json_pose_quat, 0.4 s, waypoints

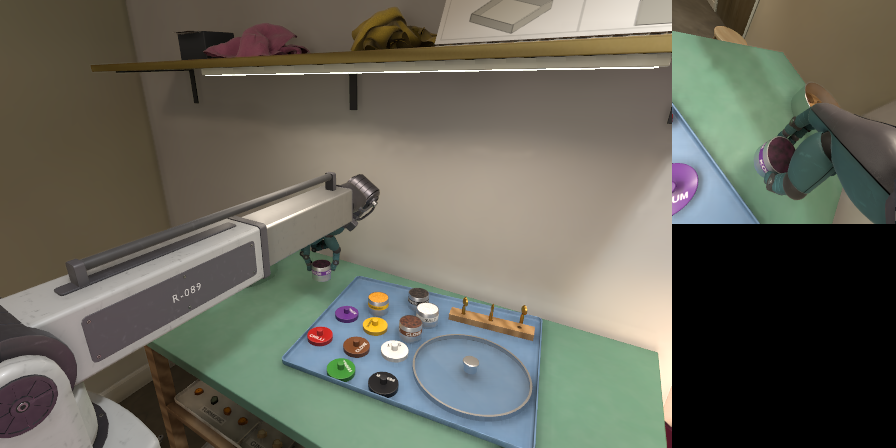R 721 -106 97, 1 -1 -100, -15 99 -1, 45, tips 15 15 122, 23 75 123, 6 74 123, -8 29 69, -16 30 59. Base. Camera -137 -440 586, 88 29 -38, 31 -95 -3
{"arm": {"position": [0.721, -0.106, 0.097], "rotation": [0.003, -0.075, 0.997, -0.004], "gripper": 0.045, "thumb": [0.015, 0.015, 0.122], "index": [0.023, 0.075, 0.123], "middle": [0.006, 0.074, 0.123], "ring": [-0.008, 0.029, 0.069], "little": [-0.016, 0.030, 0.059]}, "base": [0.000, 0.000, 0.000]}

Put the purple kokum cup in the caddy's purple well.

{"arm": {"position": [0.723, 0.022, 0.116], "rotation": [0.000, -0.119, 0.993, -0.001], "gripper": 0.030, "thumb": [0.016, 0.035, 0.118], "index": [0.023, 0.068, 0.122], "middle": [0.006, 0.061, 0.119], "ring": [-0.008, 0.029, 0.065], "little": [-0.016, 0.031, 0.058]}}
